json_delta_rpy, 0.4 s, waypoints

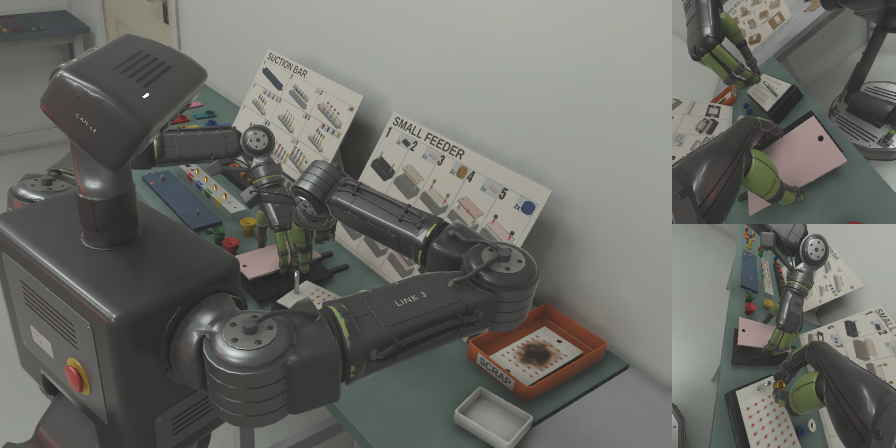R 392 42 926, 0 1 -100, 70 71 1, 9, tips 15 34 124, 24 56 125, 7 59 125, -10 43 56, -22 41 51. L 451 180 844, -5 0 -100, 24 97 -1, 79, tips 15 -1 125, 22 -95 125, 4 -95 125, -12 -96 122, -27 -91 108. Base. Camera -315 -624 1563, 66 56 -50, 67 -74 5

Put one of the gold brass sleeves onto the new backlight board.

{"right": {"position": {"x": -8.6, "y": 9.7, "z": -2.1}, "grip": 0.00, "thumb": {"thumb_x": 1.0, "thumb_y": 10.3, "thumb_z": -3.3}, "index": {"index_x": -1.3, "index_y": -5.6, "index_z": -2.0}, "middle": {"middle_x": -0.5, "middle_y": -4.9, "middle_z": -2.4}, "ring": {"ring_x": -0.1, "ring_y": 0.3, "ring_z": -0.2}, "little": {"little_x": 0.4, "little_y": 0.0, "little_z": 0.0}}, "left": {"position": {"x": 0.0, "y": 0.1, "z": 0.2}, "grip": 0.67, "thumb": {"thumb_x": -0.4, "thumb_y": -13.0, "thumb_z": 0.8}, "index": {"index_x": 0.2, "index_y": 6.8, "index_z": 0.9}, "middle": {"middle_x": 0.0, "middle_y": 4.1, "middle_z": -0.2}, "ring": {"ring_x": 0.0, "ring_y": 1.6, "ring_z": 0.2}, "little": {"little_x": 0.1, "little_y": 0.0, "little_z": 0.0}}, "base": {"forward": 0.1, "left": 0.2, "turn_left": 0.0}}
